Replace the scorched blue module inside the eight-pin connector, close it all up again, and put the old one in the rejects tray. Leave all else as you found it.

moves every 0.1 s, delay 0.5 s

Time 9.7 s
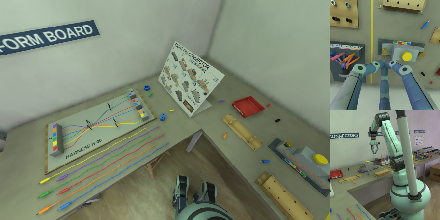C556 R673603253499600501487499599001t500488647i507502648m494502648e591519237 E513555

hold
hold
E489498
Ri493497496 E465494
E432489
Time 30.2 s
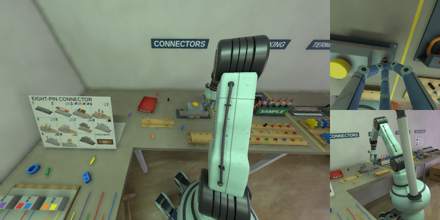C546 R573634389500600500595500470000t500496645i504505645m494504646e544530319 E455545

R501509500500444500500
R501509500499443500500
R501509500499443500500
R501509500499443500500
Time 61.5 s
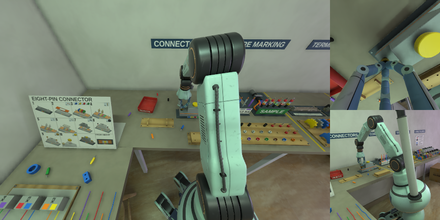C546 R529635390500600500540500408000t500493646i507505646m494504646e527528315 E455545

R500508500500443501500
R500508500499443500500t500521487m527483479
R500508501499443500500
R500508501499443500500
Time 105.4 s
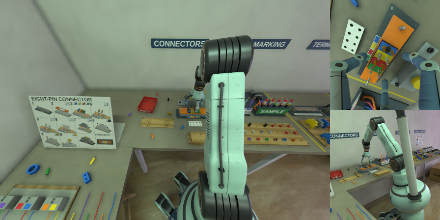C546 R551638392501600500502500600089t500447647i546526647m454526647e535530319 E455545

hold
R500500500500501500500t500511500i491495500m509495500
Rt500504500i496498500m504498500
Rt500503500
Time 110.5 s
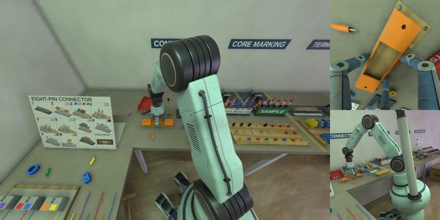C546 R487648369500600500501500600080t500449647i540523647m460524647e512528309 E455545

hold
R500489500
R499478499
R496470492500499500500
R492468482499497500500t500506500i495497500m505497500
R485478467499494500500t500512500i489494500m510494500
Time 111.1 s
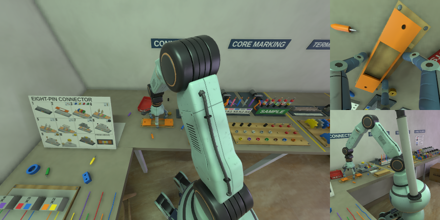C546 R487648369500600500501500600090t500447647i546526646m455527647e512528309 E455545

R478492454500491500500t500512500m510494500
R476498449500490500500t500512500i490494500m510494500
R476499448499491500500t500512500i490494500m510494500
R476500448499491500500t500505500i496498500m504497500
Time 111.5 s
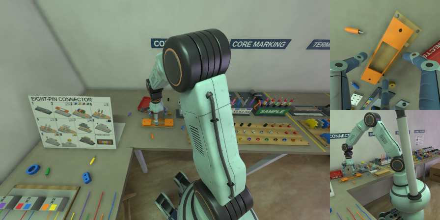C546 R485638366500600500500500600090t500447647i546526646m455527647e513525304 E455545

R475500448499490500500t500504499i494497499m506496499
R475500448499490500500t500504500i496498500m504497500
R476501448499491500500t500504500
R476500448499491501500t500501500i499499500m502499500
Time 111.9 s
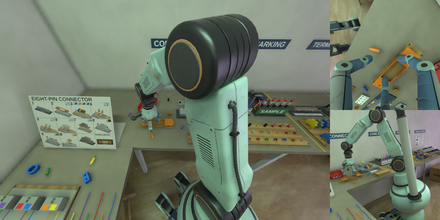C546 R475634344500600500486500599059t500464647i533519647m467519647e516518289 E455545

R475500448499490501500t500505499i494496498m507496498
R472500449499490500500t500501500i499499500m501500500
R468501452499491500500
R461501458499490500500t500498501
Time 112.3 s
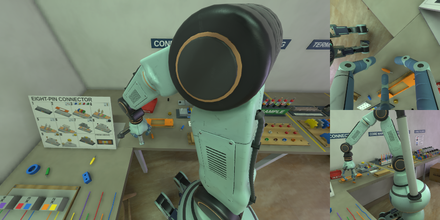C546 R465634321501600500472500596047t500469646i528516646m473516647e517515282 E455545

R456501465499490501500
R450502473499490501500t500499500
R446502479499490500500
R444502483499491500500
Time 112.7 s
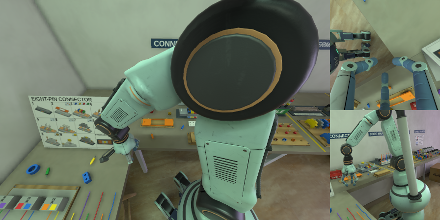C546 R455634302501600501460500592040t500472646i525514646m476514646e516515279 E455545

R446503484499491501500
R453504486500492501500
R463506489500494501500
R477510493500496501500
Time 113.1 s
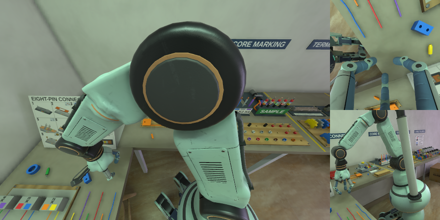C546 R435635287501600500446500584044t500470647i526515646m475515647e505518278 E455545

R488513496500498501500
R495509498
hold
hold
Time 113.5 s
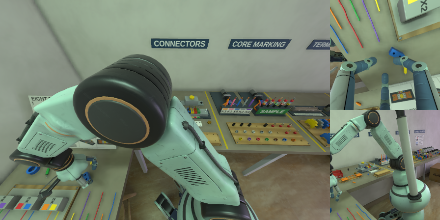C546 R414636281501600500436501577044t500470647i526515646m475515647e488527277 E455545

hold
R498508503
R497515505
R498516504500501500500
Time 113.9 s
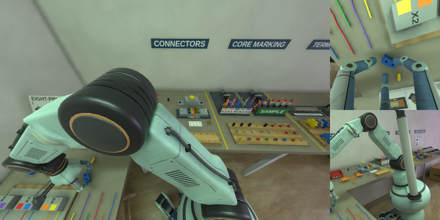C546 R409640279500600500434500575044t500470647i526515646m475515647e482532277 E455545

R499514502
R500513501
R500511501
R500507500
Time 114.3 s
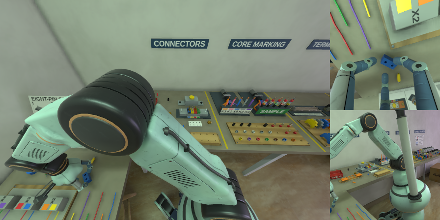C546 R408643280500600500434500575044t500470647i526515646m475515647e480533277 E455545

hold
R500500500
Rt500506500i495497500m505497500
Rt500512500i490494500m510494500
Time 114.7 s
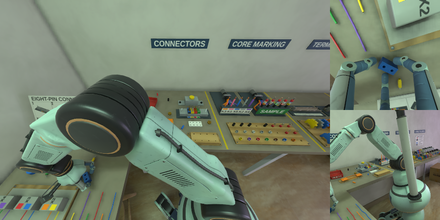C546 R408648281500600500435500576044t500470647i526515646m475515647e478535278 E455545

Rt500512500i490494500m510494500
Rt500506500i495497500m505497500
Rt500503499i495497498m505497498
Rt500506496i491495495m509495495
Rt500508496i489494494m511493494
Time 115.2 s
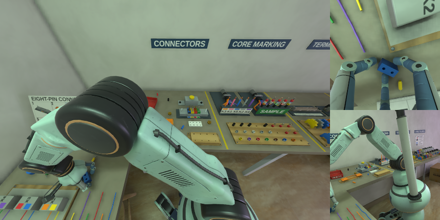C546 R408649281500600500435500576042t500471647i525514646m475515647e478536278 E455545

Ri490495495m510494495
hold
Rm510495495
hold
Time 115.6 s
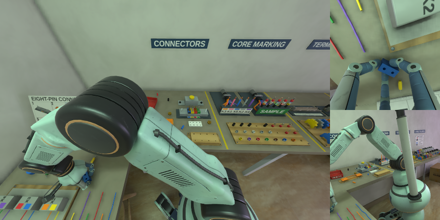C546 R408649281500600500435500576023t500481646i517510646m483510647e478536278 E455545

R500498500
R500490500
R501481500
R503474501
R507472502500501500500
R521478506500502500500
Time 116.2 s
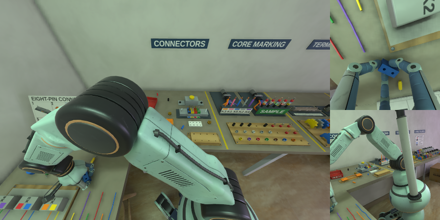C546 R408649281500600500435500576022t500482646i517509646m483509646e478536278 E455545

R536486510500504500500
R547492513499505500500
R551496513499505500500
R552498514500505499500
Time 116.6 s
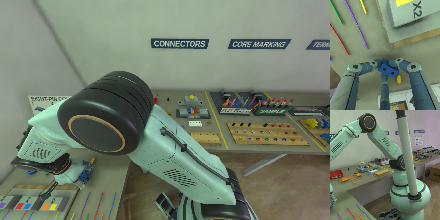C546 R408642281500600500435500576022t500482646i517509646m483509646e481533277 E455545

R552499515501505499500
R551499518500505499500
R550499522500505499500
R548500526500506499500
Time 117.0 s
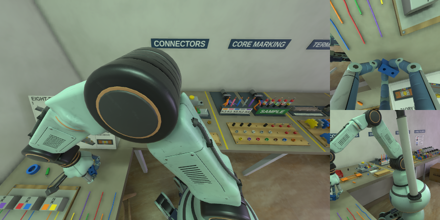C546 R422635285499600500439500579022t500482646i517509646m483509646e494524278 E455545

R545500530500506499500
R543500533500505499500
R541500535500505499500
R541501536501505499500
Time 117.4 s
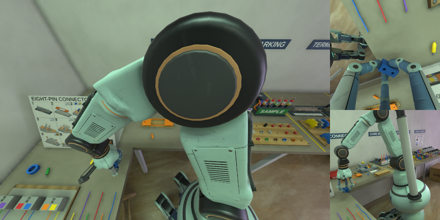C546 R445635292499600500445500584022t500482646i517509646m483509646e510517278 E455545

R541501536501505499500
R541501537501505499500
R541501537501505499500
R540502537500506499500
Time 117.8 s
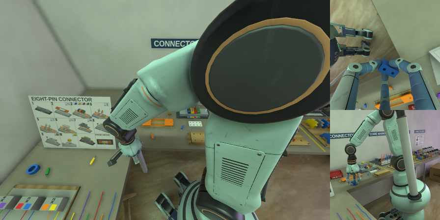C546 R465635304499600499452500588022t500482646i517509646m483509646e522513277 E455545

R538504535500505499500
R533509530501504499500
R526514524501503499500
R514521514
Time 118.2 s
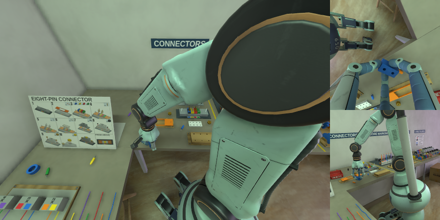C546 R483635320499600499459500591022t500482646i517509646m483509646e526512275 E455545

R505525506501501500500
R501520501
R500513500
R500509500
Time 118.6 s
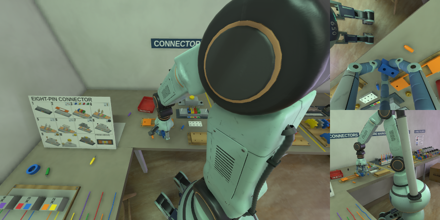C546 R501638335500600499467500594022t500482646i517509646m483509646e524514281 E455545

R500507500
R500505500
Rt500505498i493496497m508497497
Rt500502499i498499499m503499499
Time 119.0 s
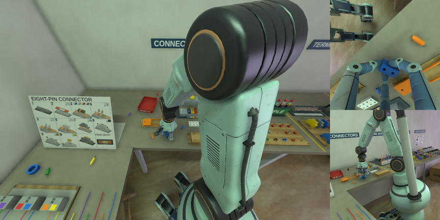C546 R503646338500600500468500595022t500482646i517509646m483509646e521516287 E455545

Rt500499500i501501500m499500500
Rt500497500i502502500m497501500
Rt500495500i504502500m496502500
Rt500490500i508505500m491505500
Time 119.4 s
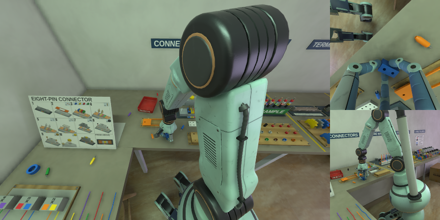C546 R503650338500600500468500595022t500482646i517509646m483509646e520517290 E455545

Ri506504500m493505500
Rm495503500
hold
hold
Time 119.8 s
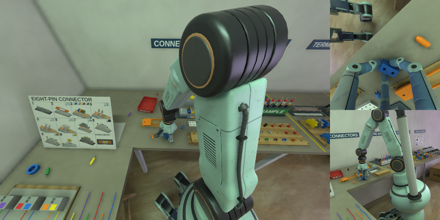C546 R503650338500600500468500595026t500479646i519510646m481510646e520517290 E455545

hold
hold
R500490500
R500478500
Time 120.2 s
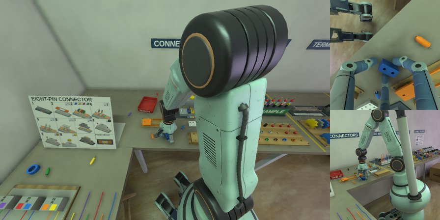C546 R503650338500600500468500595043t500470646i525515646m474515646e520517290 E455545

R500466501
R502461503t500504500i496498500m505498500
R511465513t500510500i491495500m510495500
R521475526499501499500t500510500i491495500m510495500
R528488536499502499500t500511500i490494500m510494500
R533497542500503500500t500503501i498499500m502499500
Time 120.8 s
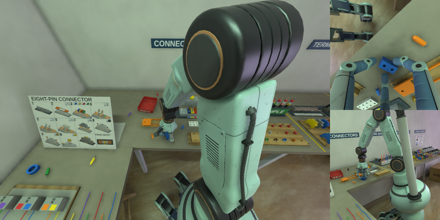C546 R503645338500600500468500595043t500470646i525515646m474515646e522515286 E455545

R536500544t500503499i495497498m505497498
R536501543500502499500t500503500i496498500m504498500
R535502543500503499500t500504500i497498500
R535502544i498499501
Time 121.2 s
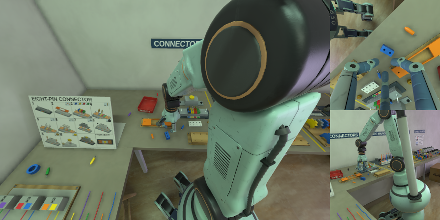C546 R509630346500600500469500595025t500479646i518510646m483510647e525513281 E455545

R535501543501502500500t500501500i498499500m502498499
R533501540501502500500t500504498i494496497m506496496
R526501531501502499500t500501499i498499499m502498499
R518501522t500504499i496497498m505497498
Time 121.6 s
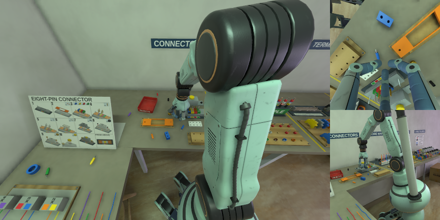C546 R523630362500600499472501596015t500484646i513508645m487508646e525517292 E455545

R509500511t500506498i494496497m507496497
R503500503t500506497i493496496m508496496
R500500500t500497502i504503503m495503503
Ri504503503
